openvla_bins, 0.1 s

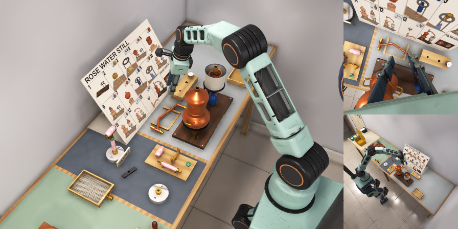R -4 -117 1426, -21 57 79, -9 -82 57, 39. Base. Camera 1167, -1 -68 -74

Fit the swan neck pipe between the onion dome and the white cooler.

123 137 139 127 121 114 73 128 128 128
